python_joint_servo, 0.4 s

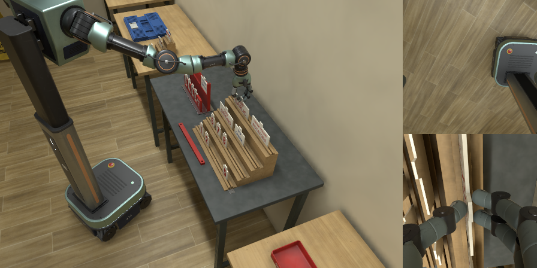R joints 44 48 38 33 -86 -8, 517 -686 1064, 10 -6 -99, 88 -47 12, 5, tips 0 -11 145, 12 10 147, -12 11 147. L joints 8 74 108 -103 102 -72, 418 477 1180, 0 0 -100, 0 -100 0, 126, tips 0 75 145, 12 -74 147, -12 -74 147. Torso joints 891. Base. Camera -477 -1292 1983, 53 46 -71, 65 -76 0
right.servo_j([0.776, 0.832, 0.662, 0.573, -1.503, -0.131])
right.gripper.move(0.005)
right.move_thumb(0.000, -0.011, 0.145)
right.move_index(0.012, 0.010, 0.147)
right.move_middle(-0.012, 0.011, 0.147)
left.servo_j([0.132, 1.285, 1.892, -1.801, 1.786, -1.255])
left.gripper.move(0.126)
left.move_thumb(0.000, 0.075, 0.145)
left.move_index(0.012, -0.074, 0.147)
left.move_middle(-0.012, -0.074, 0.147)
torso.move(0.891)
base.move(0.000, 0.000, 0.000)

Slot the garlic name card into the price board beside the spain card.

right.servo_j([0.775, 0.832, 0.659, 0.574, -1.499, -0.134])
right.gripper.move(0.000)
right.move_thumb(0.000, -0.007, 0.144)
right.move_index(0.012, 0.005, 0.146)
right.move_middle(-0.012, 0.006, 0.145)
left.servo_j([0.134, 1.282, 1.892, -1.803, 1.788, -1.256])
